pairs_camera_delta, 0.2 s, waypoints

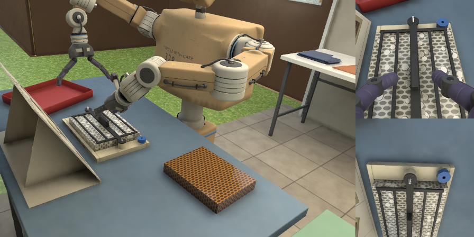R -352 -135 1150, 5 96 28, 79 -21 58, 126, tips 0 -98 129, 0 98 132. L -238 -22 1026, -52 29 80, 78 -22 58, 39, tips 0 28 146, 0 -28 146. Base. Camera 570, 9 -89 -45

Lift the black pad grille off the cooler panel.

R: position x=+0 y=+0 z=+0 thumb thumb_x=+0 thumb_y=-4 thumb_z=-2 index index_x=+0 index_y=+4 index_z=-3 | L: grip=+1 thumb thumb_x=+0 thumb_y=+0 thumb_z=+0 index index_x=+0 index_y=+0 index_z=+0 | base forward=+0 left=+0 turn_left=+0.0
